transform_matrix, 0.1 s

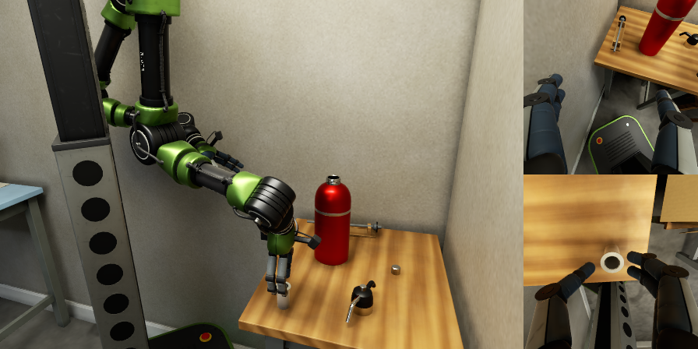R 243 -397 848, 0 0 -100, -67 -74 0, 45, tips 0 -31 145, 12 31 146, -12 31 146. L 282 19 968, 67 -38 -64, -50 -87 0, 126, tips 0 75 145, 12 -74 147, -12 -74 147. Base. Camera -48 -988 1333, 37 87 -33, 91 -40 -4
right matrix: 0.740 -0.673 0.002 0.243 -0.673 -0.740 0.004 -0.397 -0.001 -0.004 -1.000 0.848; gripper: 0.045; thumb: 0.000 -0.031 0.145; index: 0.012 0.031 0.146; middle: -0.012 0.031 0.146
left matrix: 0.556 -0.498 0.665 0.282 -0.323 -0.867 -0.379 0.019 0.766 -0.005 -0.643 0.968; gripper: 0.126; thumb: 0.000 0.075 0.145; index: 0.012 -0.074 0.147; middle: -0.012 -0.074 0.147
base: 0.000 0.000 0.000

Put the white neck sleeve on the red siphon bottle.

right matrix: 0.740 -0.673 0.002 0.243 -0.673 -0.740 0.003 -0.398 -0.001 -0.003 -1.000 0.830; gripper: 0.038; thumb: 0.000 -0.030 0.145; index: 0.012 0.029 0.147; middle: -0.012 0.030 0.147
left matrix: 0.557 -0.498 0.665 0.282 -0.323 -0.867 -0.379 0.019 0.766 -0.003 -0.643 0.968
